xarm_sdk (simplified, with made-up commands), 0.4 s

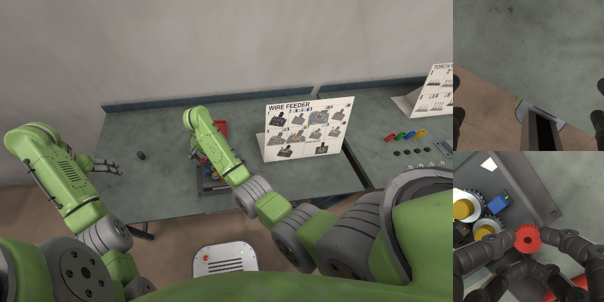R 514 32 128, -1 0 -100, 56 83 0, 18, tips 18 -17 145, 18 17 145, -18 4 146, -18 -5 146. L 418 424 219, 0 0 -100, 49 -87 0, 126, tips 18 74 147, 18 -74 147, -18 -74 147, -18 74 147. Base. Head -8 58. Camera 99 -8 830, 52 -8 -85, -14 -99 0
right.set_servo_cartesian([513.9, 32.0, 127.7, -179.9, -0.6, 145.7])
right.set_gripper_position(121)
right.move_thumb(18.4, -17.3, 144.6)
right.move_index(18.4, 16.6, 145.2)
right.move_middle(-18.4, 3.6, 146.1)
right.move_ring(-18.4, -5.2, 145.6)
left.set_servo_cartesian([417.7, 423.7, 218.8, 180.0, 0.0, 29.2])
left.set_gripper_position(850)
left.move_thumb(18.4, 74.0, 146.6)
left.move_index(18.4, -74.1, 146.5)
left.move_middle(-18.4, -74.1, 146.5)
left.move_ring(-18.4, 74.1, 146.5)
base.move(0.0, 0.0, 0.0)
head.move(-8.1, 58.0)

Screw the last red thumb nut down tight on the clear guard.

right.set_servo_cartesian([510.5, 26.0, 125.9, -180.0, -0.5, 120.2])
right.set_gripper_position(23)
right.move_thumb(18.3, 15.6, 125.4)
right.move_index(18.4, -28.7, 113.2)
right.move_middle(-18.4, -41.5, 105.0)
right.move_ring(-18.4, 39.5, 106.3)
left.set_servo_cartesian([418.7, 423.6, 218.4, 180.0, 0.0, 29.2])
base.move(0.2, 0.1, 0.0)
head.move(-8.2, 57.8)
